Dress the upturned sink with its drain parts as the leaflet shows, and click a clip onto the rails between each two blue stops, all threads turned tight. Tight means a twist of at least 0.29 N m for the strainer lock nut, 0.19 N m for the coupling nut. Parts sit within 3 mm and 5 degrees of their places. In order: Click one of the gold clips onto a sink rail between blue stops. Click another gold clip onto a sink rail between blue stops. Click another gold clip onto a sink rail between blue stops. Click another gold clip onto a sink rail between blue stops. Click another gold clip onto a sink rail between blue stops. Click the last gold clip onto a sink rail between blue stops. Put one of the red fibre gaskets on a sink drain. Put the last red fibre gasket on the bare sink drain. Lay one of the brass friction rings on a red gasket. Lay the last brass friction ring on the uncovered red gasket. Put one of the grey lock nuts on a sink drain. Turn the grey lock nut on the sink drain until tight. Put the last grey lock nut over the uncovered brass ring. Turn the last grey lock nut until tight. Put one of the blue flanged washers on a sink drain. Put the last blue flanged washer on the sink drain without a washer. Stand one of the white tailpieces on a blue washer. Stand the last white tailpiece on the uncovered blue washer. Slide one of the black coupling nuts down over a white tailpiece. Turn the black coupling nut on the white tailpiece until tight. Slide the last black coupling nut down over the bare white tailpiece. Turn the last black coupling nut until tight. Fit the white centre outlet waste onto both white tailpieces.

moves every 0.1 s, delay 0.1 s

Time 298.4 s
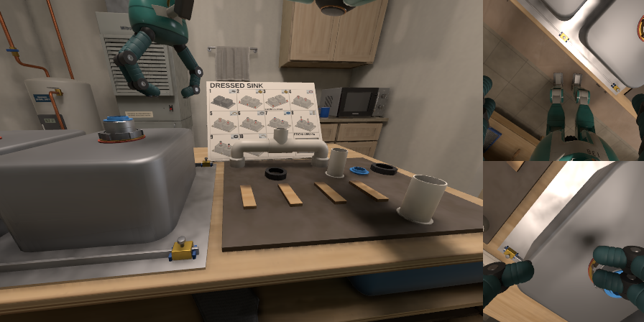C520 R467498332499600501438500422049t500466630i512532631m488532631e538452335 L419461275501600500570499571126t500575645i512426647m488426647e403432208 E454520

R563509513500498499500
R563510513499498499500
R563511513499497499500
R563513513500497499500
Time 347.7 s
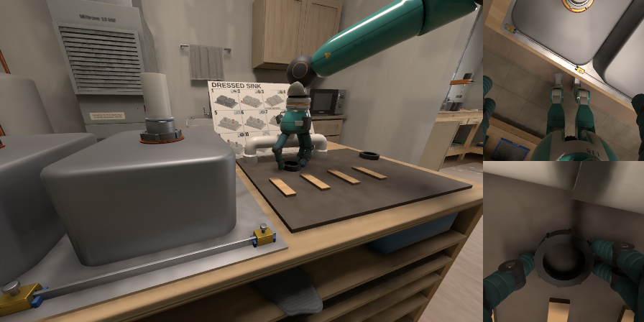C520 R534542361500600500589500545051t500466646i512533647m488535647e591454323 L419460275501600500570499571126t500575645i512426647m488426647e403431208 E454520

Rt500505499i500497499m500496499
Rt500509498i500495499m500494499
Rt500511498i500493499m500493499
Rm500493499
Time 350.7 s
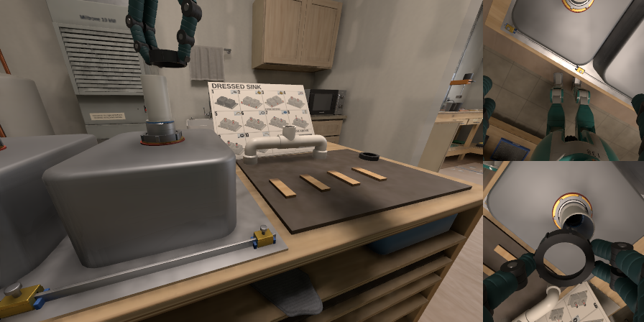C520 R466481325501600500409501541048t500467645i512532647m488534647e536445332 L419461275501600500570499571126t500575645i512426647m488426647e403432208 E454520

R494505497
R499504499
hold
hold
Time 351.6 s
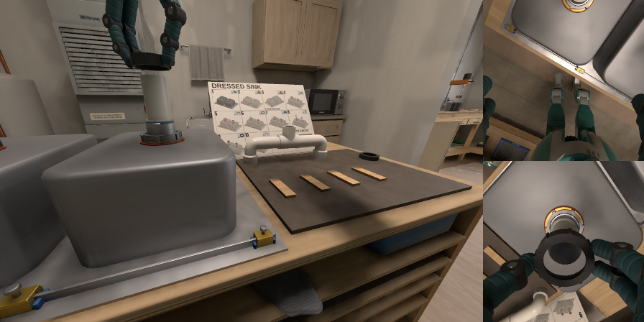C520 R461483323500600500406500535048t500467645i512532647m488534647e532446332 L419461275501600500570499571126t500575645i512426647m488426647e403432208 E454520

R499508500
R500508500500499500500
R500506500
R500503500
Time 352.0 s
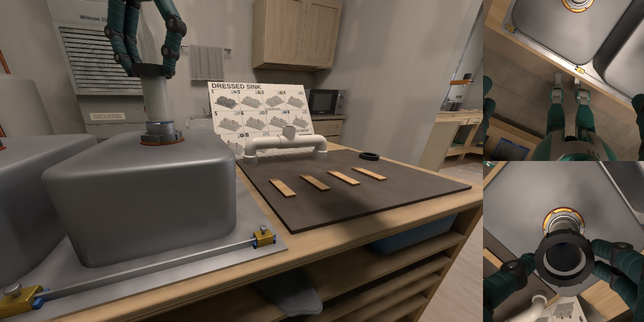C520 R461487323500600500406500534048t500467645i512532647m488534647e533448332 L419461275501600500570499571126t500575645i512426647m488426647e403432208 E454520

hold
R500501500
hold
hold
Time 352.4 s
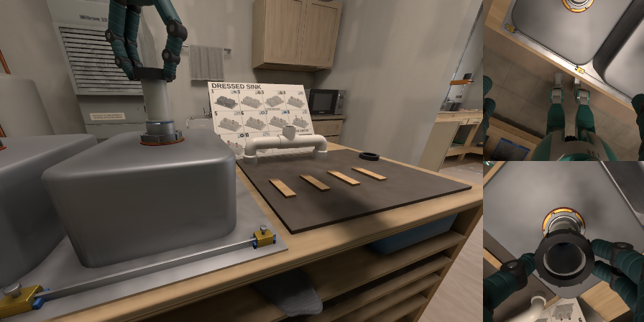C520 R461488323500600500406500534048t500467645i512532647m488534647e533448333 L419461275501600500570499571126t500575645i512426647m488426647e403432208 E454520

hold
R500501500
R500502500
R500503500
R500503500
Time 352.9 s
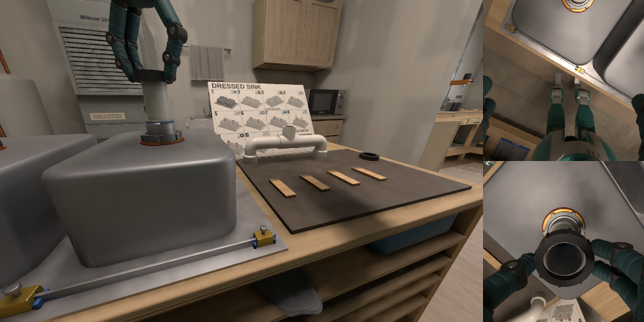C520 R461488323500600500406500534048t500467645i512532647m488534647e533449333 L419461275501600500570499571126t500575645i512426647m488426647e403432208 E454520

R500503500
R500502500
R500502500
hold
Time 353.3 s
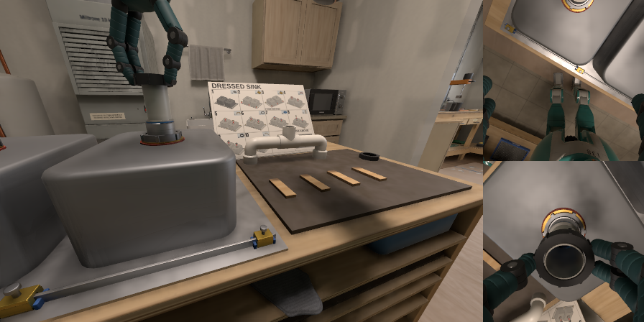C520 R461489323500600500406500534048t500467645i512532647m488534647e533449333 L419461275501600500570499571126t500575645i512426647m488426647e403432208 E454520

hold
hold
R500503500
R500507500
R500513500
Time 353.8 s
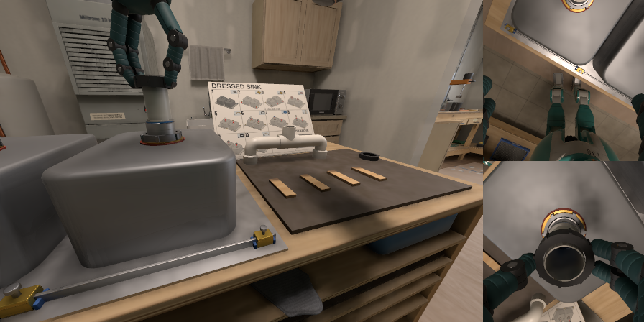C520 R461491323500600500406500534048t500467645i512532647m488534647e533450333 L419461275501600500570499571126t500575645i512426647m488426647e403432208 E454520

R500518500
R500521500
R500520500
R500517500
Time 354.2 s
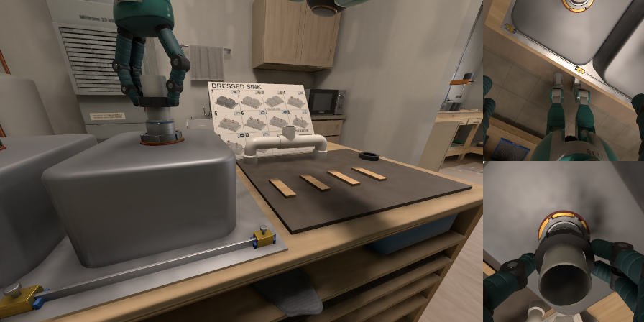C520 R461499323500600500406500534048t500467645i512532647m488534647e534453334 L419461275501600500570499571126t500575645i512426647m488426647e403432208 E454520

R501512500
R500509500
R500506500
R500503500
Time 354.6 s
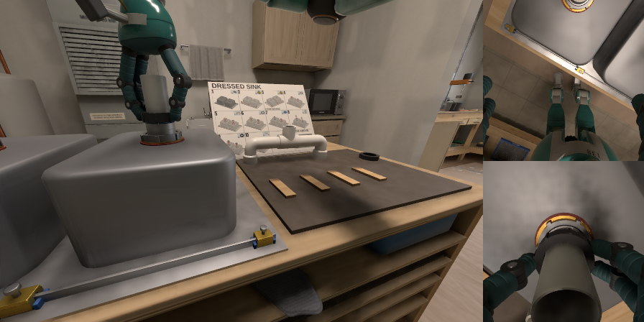C520 R461504323500600500406500534048t500467645i512532647m488534647e534456334 L419461275501600500570499571126t500575645i512426647m488426647e403432208 E454520

R500501500
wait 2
R500501500500523500500t500510498i500490498m500491498e501495500
R500501499500547500500m500490498
R500501499500555500500t500511498
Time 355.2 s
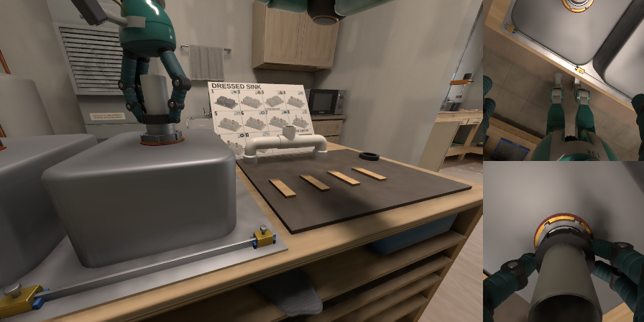C520 R461504323500600500411500546048t500468645i512532647m488534647e534455334 L419461275501600500570499571126t500575645i512426647m488426647e403432208 E454520

R500501500499555500500
R499501500499555500500
R499501500500555500500
R500501500500555500500e500493498
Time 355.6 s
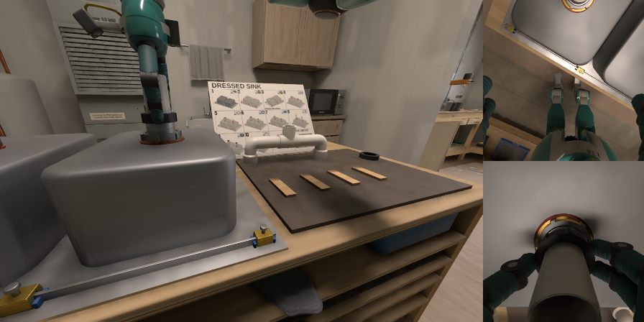C520 R461504323500600500475500597048t500468645i512532647m488533646e534454334 L419460275501600500570499571126t500575645i512426647m488426647e403431208 E454520

R500501500499555500500
R500501500499555500500
R500501500499555499500
R500501500500555499500
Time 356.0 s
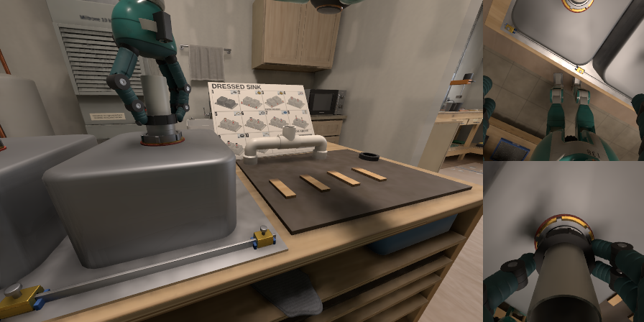C520 R461505323500600500555500584048t500468646i512532647m488533646e535452334 L419461275501600500570499571126t500575645i512426647m488426647e403432208 E454520

R500501500500555500500e501493499
R501501500500555500500
R501501499499555500500
R501501499499555500500
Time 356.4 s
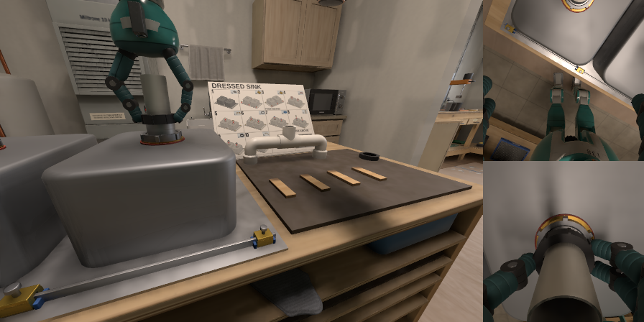C520 R461504323500600500599500516048t500467646i512531646m488532646e535449333 L419461275501600500570499571126t500575645i512426647m488426647e403432208 E454520

R501501499499555499500m500493499
R501501499499555499500e499493498
R501501499499555499500
R501501499499555500500
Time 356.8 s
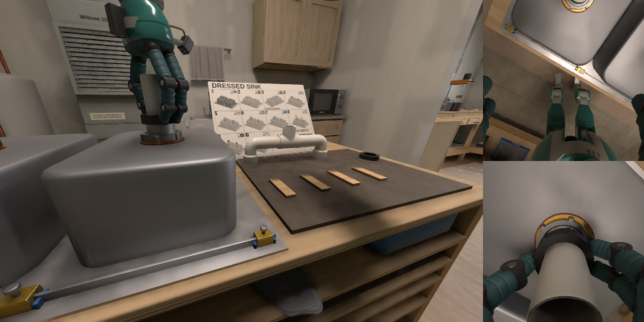C520 R461504323500600500578500437047t500467646i512531646m488532646e535447333 L419461275501600500570499571126t500575645i512426647m488426647e403432208 E454520

R501501499499555500500
R501501498499555499500
R501502498499555499500
R501502498499555499500e499491497
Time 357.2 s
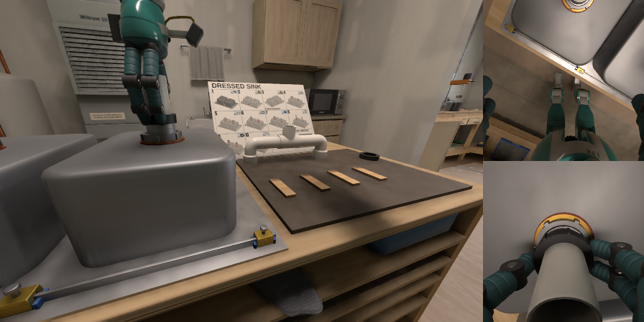C520 R461504323499600500506500400048t500467646i512531646m488532646e535445332 L419461275501600500570499571126t500575645i512426647m488426647e403432208 E454520

R501501498499555499500t500509498i500494499m500495499
R500501498499555500500t500503500i500498500m500498500
R500502498499551500500t500499500i500501500m500501500
R501501498499532500500t500498500i500502500m500502500
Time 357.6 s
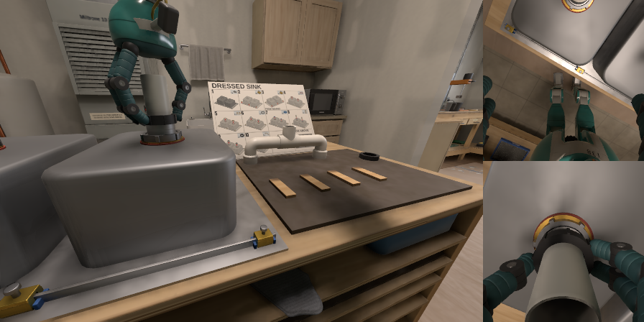C520 R461505324500600501430500429048t500466646i512531646m488532646e535442331 L419461275501600500570499571126t500575645i512426647m488426647e403432208 E454520

Rt500497500i500504500m500503500
Rt500496500i500505500m500504500
R500500499500500500500t500495500i500506500m500506500
Ri500505500
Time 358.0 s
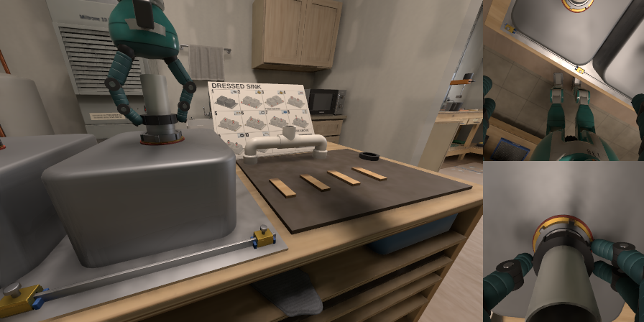C520 R461505323500600500413500451055t500462646i512534647m488535646e535442331 L419461275501600500570499571126t500575645i512426647m488426647e403432208 E454520

Rt500498500m500503500
R500500500500496500500
R500500500500476500500
R500500500500456500500
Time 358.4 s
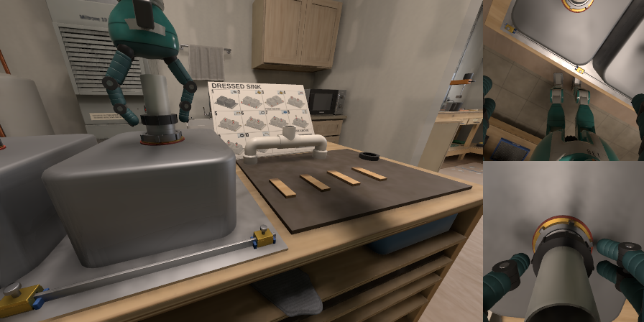C520 R461505323500600500414500449063t500459646i512539647m488540646e535442331 L419461275501600500570499571126t500575645i512426647m488426647e403432208 E454520

R499500501500447500500
R499500501500444501500
R500500500501444501500e501503501
R501500500501445500500
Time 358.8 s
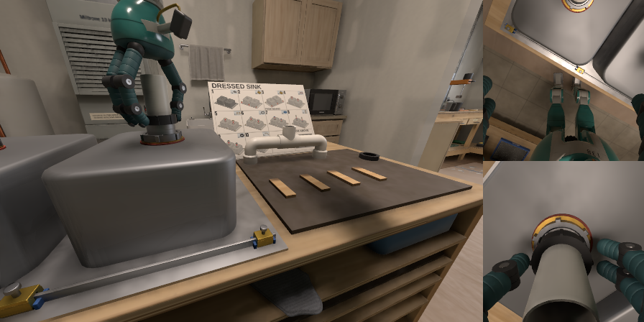C520 R461505323500600500471500404063t500459646i512539646m488540646e535445332 L419461275501600500570499571126t500575645i512426647m488426647e403432208 E454520

R500500500501444500500
R500501500500444500500
R500500500500444500500
R500500500500444501500
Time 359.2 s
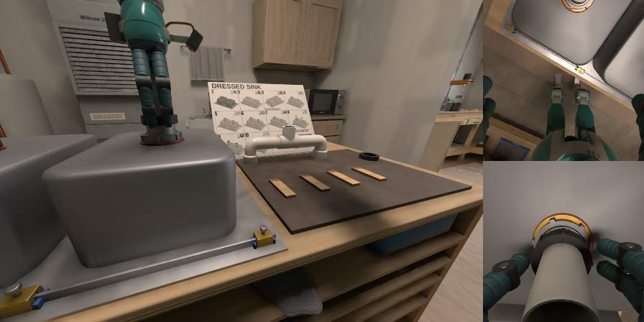C520 R461505323500600500553500415063t500459646i512539646m488540646e535447333 L419461275501600500570499571126t500575645i512426647m488426647e403432208 E454520

R500500500501445500500e500503501
R500500500501445500500
R500500500500444500500
R500500500500444500500
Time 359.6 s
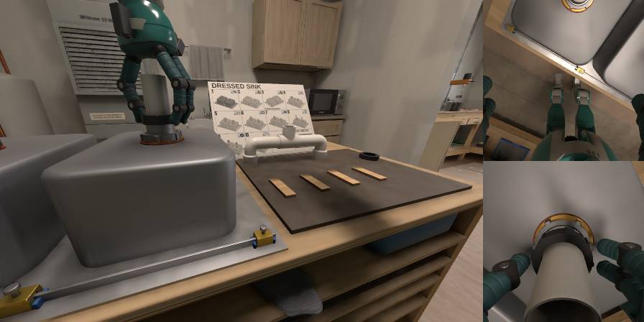C520 R461505323500600500598500483063t500459646i512539646m488540646e535449333 L419461275501600500570499571126t500575645i512426647m488426647e403432208 E454520

R500500500501444501500e500503501
R500500500501444501500
R500500500500445500500
R500500500500445500500
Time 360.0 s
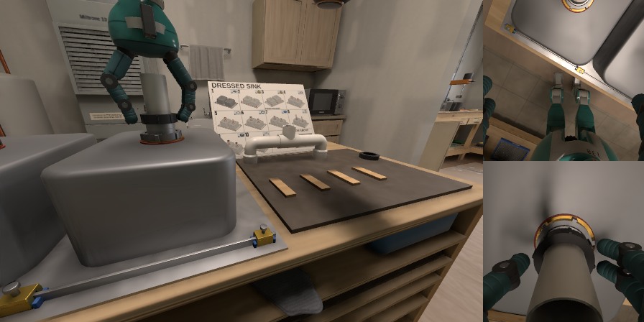C520 R461505323500600500578500563063t500459646i512539646m488540646e535451334 L419461275501600500570499571126t500575645i512426647m488426647e403431208 E454520

R500500500500444500500e500503500
R500500500501444500500
R500500500501444501500
R500502500500444500500
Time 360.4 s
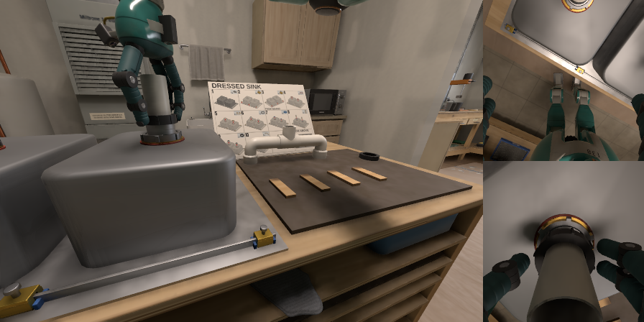C520 R461505323500600500505500600063t500459646i512539646m488540646e534453334 L420461275501600500570499571126t500575645i512426647m488426647e403431208 E454520

R500500500500445500500
R500500500501445500500t500504500i500496500m500496500e500501500
R500500500501444500500t500505500i500495500m500495500
R500499500500448500500t500505500i500495500m500495500
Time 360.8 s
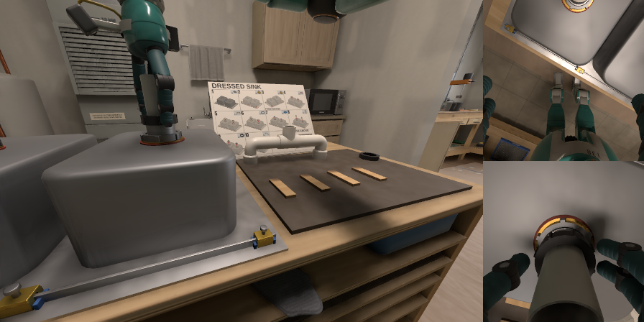C520 R461505323500600500429500570062t500460646i512539647m488539646e534455334 L419461275501600500570499571126t500575645i512426647m488426647e403432208 E454520

R500500501500468500500t500505500i500495500m500495500
R500500501500489501500t500505500i500495500m500495500
R500500500500498500500t500501500i500495500m500495500
Ri500499500m500501500
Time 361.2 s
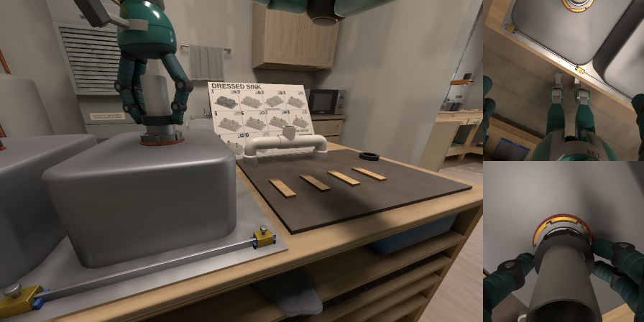C520 R461505323500600500404500527052t500465646i512533647m488534647e534456334 L419461275501600500570499571126t500575645i512426647m488426647e403432208 E454520

Rt500505499i500497500m500497500
R500500499500504500500t500510498i500495499m500494499
R500500500500524500500t500514497i500492498m500491498
R500500500500545500500t500512497
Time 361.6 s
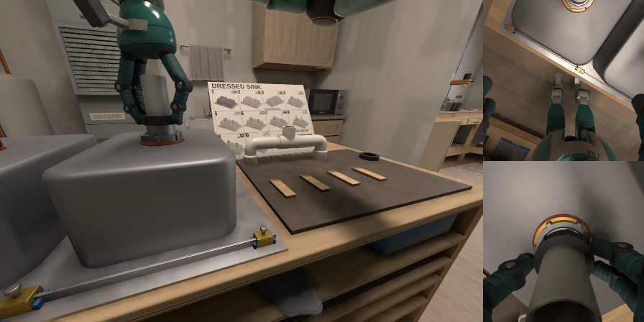C520 R461505323500600500404500529050t500465646i512532647m488533647e534456334 L419461275501600500570499571126t500575645i512426647m488426647e403432208 E454520

R499500499499554500500t500512497i500490498m500491498
R499500499499555500500m500492499e501493499
R499500499500555500500t500511498
R499500499500556500500
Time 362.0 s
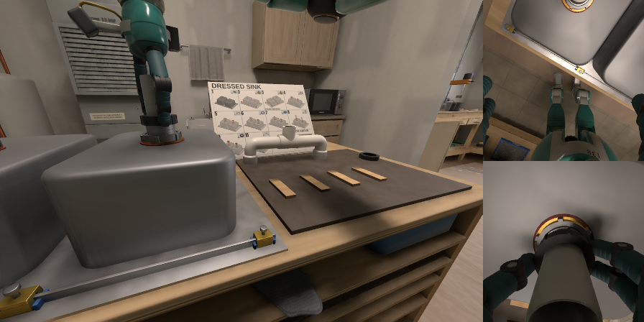C520 R461505323500600500450500586047t500467645i512532646m488532646e534455334 L419461275501600500570499571126t500575645i512426647m488426647e403432208 E454520

R499500500499556500500
R500500500499556500500
R500500500499556500500
R500500500499556500500e500493499
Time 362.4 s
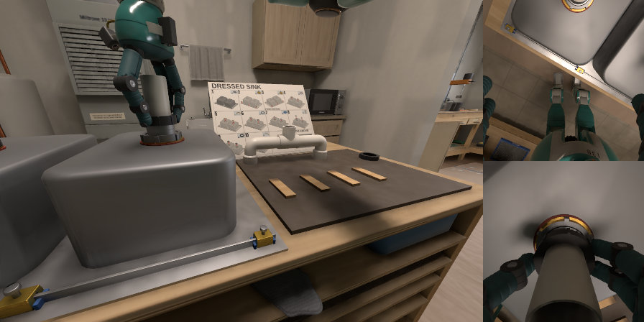C520 R461505323500600500531500595047t500467645i512532646m488532646e534453334 L419461275501600500570499571126t500575645i512426647m488426647e403432208 E454520

R500500500500556499500
R500500500500556499500
R500500500499555500500
R500500500499555500500
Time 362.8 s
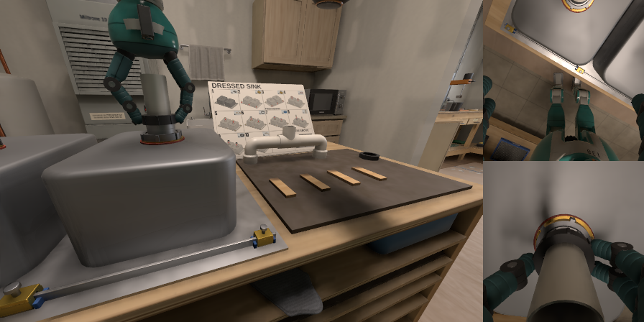C520 R461505323501600500592499539047t500467645i512532646m488531646e534450334 L419461275501600500570499571126t500575645i512426647m488426647e403432208 E454520

R501500500500556500500e501493498
R501500499500556500500
R501500499499556500500
R501501499499556500500
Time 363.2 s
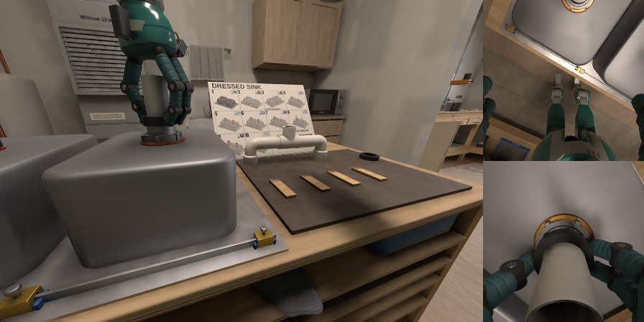C520 R461505323500600500591500458047t500467646i512531646m488531646e535449333 L420461275501600500570499571126t500575645i512426647m488426647e403432208 E454520

R501500499500556500500
R501500499499556499500e500492498
R501501499499556499500
R501500499500555500500
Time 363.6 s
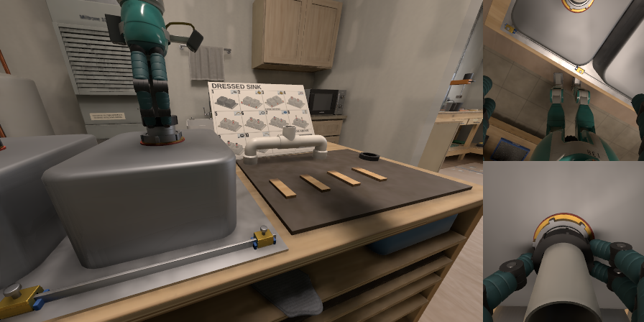C520 R461505323500600500528500404047t500466646i512531646m488531646e535446332 L419461275501600500570499571126t500575645i512426647m488426647e403432208 E454520

R501500499499555500500
R501501499499556500500t500509498i500494499m500496499
R501501498499556499500t500503500i500498500m500498500
R501500498499552499500t500499500i500501500m500501500e500493498
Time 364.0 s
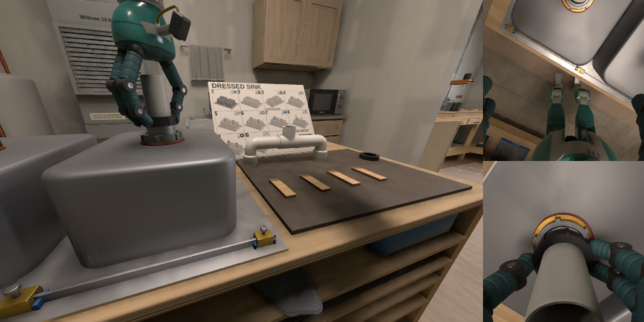C520 R461505324500600500447500415047t500466646i512531646m488531646e535444332 L419461275501600500570499571126t500575645i512426647m488426647e403432208 E454520

R501500498499532500500t500498500i500502500m500502500
R501501498500511500500t500497500i500503500m500503500
R500500498500502500500t500496500i500504500m500504500
R500500499t500495500i500506500m500507500
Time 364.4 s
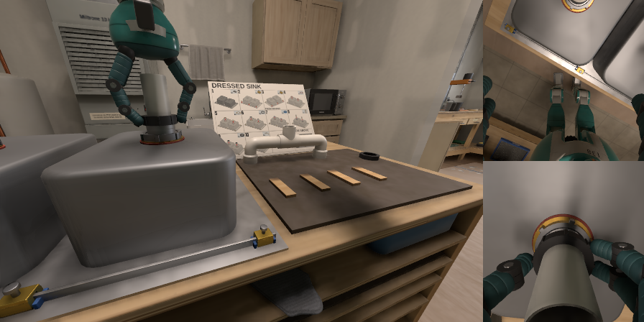C520 R461505323500600500413500451053t500463646i512533647m488533646e535442331 L419461275501600500570499571126t500575645i512426647m488426647e403432208 E454520

Rt500495500m500507500
R500500500500498500500t500498500i500504500m500504500
R500500500500481500500
R500500500500459500500t500501500
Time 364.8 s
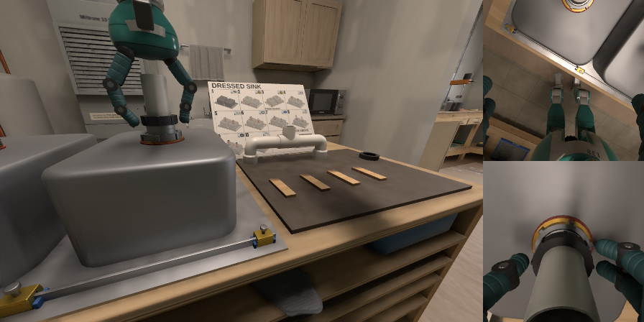C520 R461505323500600500413500450064t500458646i512538647m488540646e535442331 L419461275501600500570499571126t500575645i512426647m488426647e403432208 E454520

R500500500500447500500
R500500500500444501500e500504501
R500500501501444501500
R500500501501445501500
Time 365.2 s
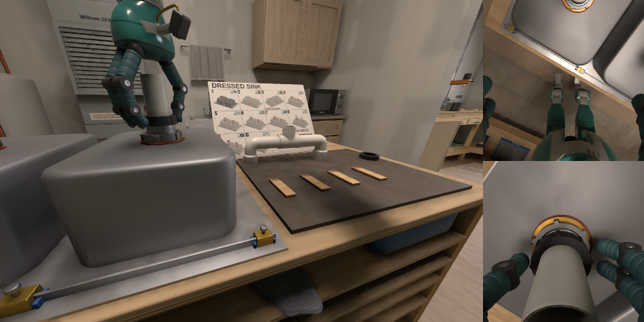C520 R461505323500600500467500405063t500459646i512539646m488540646e535444332 L419461275501600500570499571126t500575645i512426647m488426647e403432208 E454520

R500501500500445500500
R500500500501444500500
R500500500501444500500
R500500500500444500500e499502501
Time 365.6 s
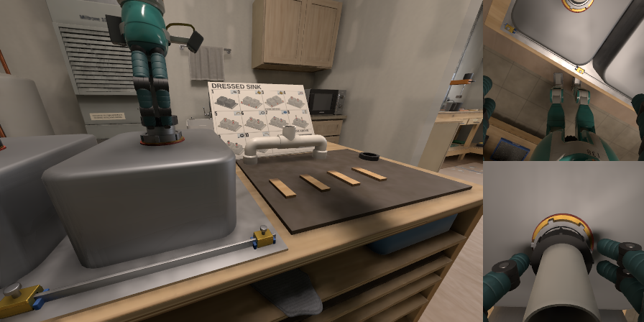C520 R461506323500600500549500413063t500459646i512539646m488540646e535447333 L419461275501600500570499571126t500575645i512426647m488426647e403432208 E454520

R500500500500444500500
R500499500501445501500
R500499500501445501500
R500500500501444500500
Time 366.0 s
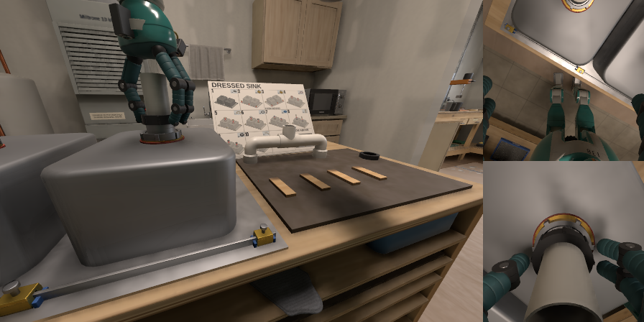C520 R461505323500600500598500479063t500459646i512539646m488540646e535449333 L419460275501600500570499571126t500575645i512426647m488426647e403431208 E454520

R500501500500444500500
R500500500500444500500e500503500
R500500500501444500500
R500500500501445501500
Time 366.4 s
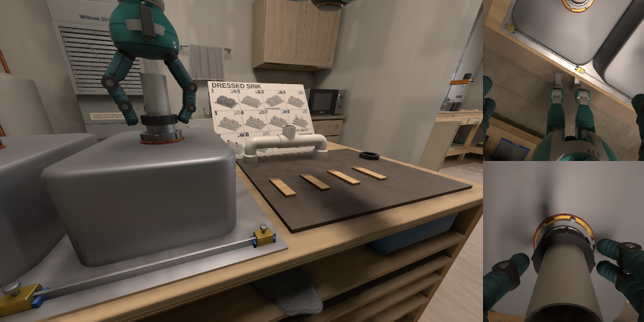C520 R461505323500600500581500559063t500459646i512539646m488540646e535451334 L419461275501600500570499571126t500575645i512426647m488426647e403432208 E454520

R500502500500445500500
R500500500500444500500
R500499500500444500500e499502500
R500499500501444500500
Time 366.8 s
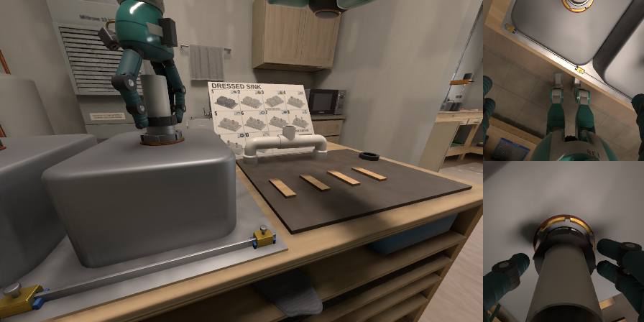C520 R461506323500600500509500600063t500459646i512539646m488540646e534454334 L419461275501600500570499571126t500575645i512426647m488426647e403432208 E454520

R500500500501444501500
R500501500500445500500t500502500i500498500m500498500
R500500501500445500500t500505500i500495500m500495500
R500499500501446500500e500501501
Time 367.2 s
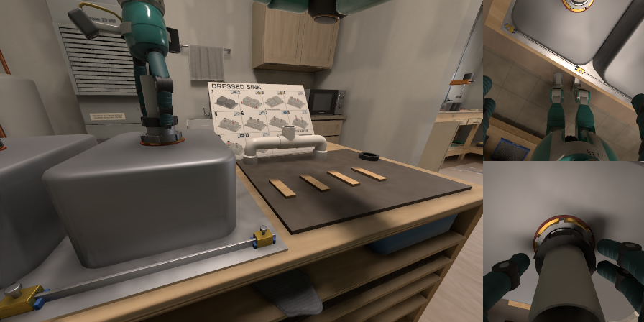C520 R461506323500600500432500573063t500459646i512539646m488539646e534456334 L419461275501600500570499571126t500575645i512426647m488426647e403432208 E454520

R500500500501463500500t500505500i500495500m500495500
R500500500500485500500t500505500i500495500m500495500
Rt500505500i500495500m500495500
Rt500500499i500495500m500500501
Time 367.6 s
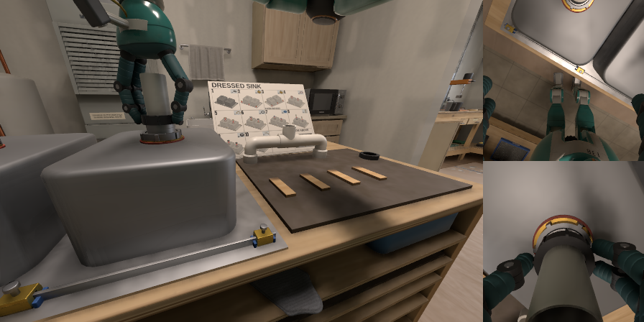C520 R461505323500600500404500527053t500464646i512533647m488534647e534456335 L419460275501600500570499571126t500575645i512426647m488426647e403431208 E454520

R500500500500502500500t500503499i500499500m500498500
R500500500500519500500t500508498i500496499m500495499
R500500500500541500500t500513498i500493499m500491498
R500500500499553500500i500492498
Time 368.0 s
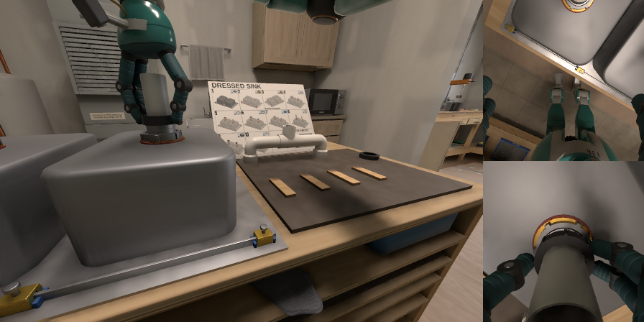C520 R461505323500600500408500538051t500465645i512532647m488533647e534456335 L419460275501600500570499571126t500575645i512426647m488426647e403431208 E454520

R500500500499556500500t500513497i500491498m500492498e501494499
R500500500500556500500
R500500500500556500500t500512498
R499500500499556500500i500490498
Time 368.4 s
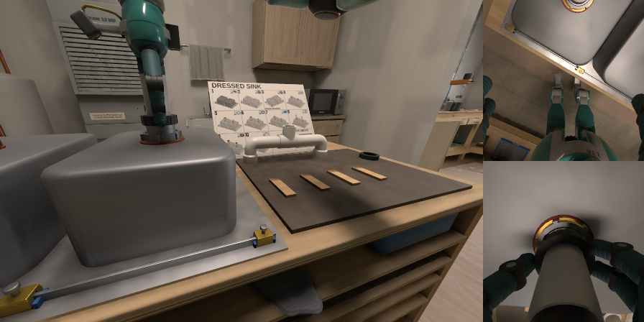C520 R461505323500600500465500594048t500467645i512532646m488532646e535454334 L419460275501600500570499571126t500575645i512426647m488426647e403431208 E454520

R499500500499555500500
R499500500499555500500e500495499
R500500500499556500500
R500500500499556499500
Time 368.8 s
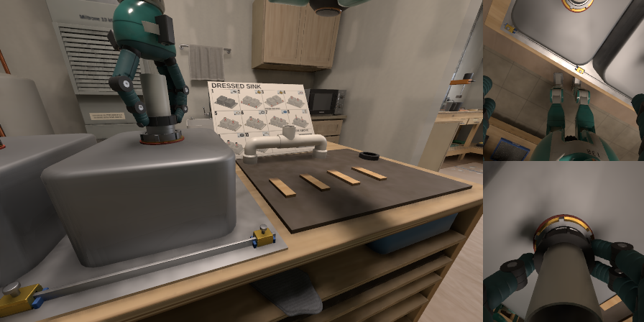C520 R461505323500600500546500589047t500467645i512532646m488532646e535452334 L419461275501600500570499571126t500575645i512426647m488426647e403431208 E454520

R500500500500556499500
R500500500500556500500e500493498
R500500500499556500500
R500500500499556500500
